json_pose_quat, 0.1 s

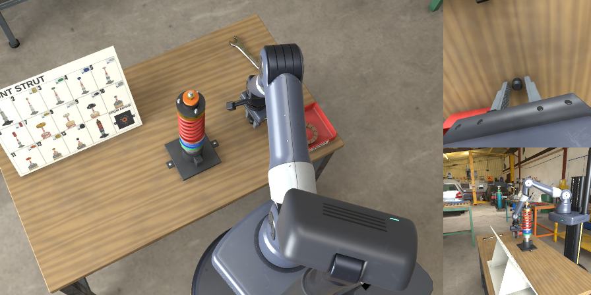R 455 -260 15, 0 0 -100, 99 -14 0, 33. Base. Camera -39 360 1584, 28 -28 -92, -64 -77 4
{"arm": {"position": [0.455, -0.260, 0.015], "rotation": [0.001, 0.753, 0.657, 0.000], "gripper": 0.033}, "base": [0.000, 0.000, 0.000]}

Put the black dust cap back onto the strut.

{"arm": {"position": [0.455, -0.260, 0.016], "rotation": [0.002, 0.753, 0.658, 0.000], "gripper": 0.017}}
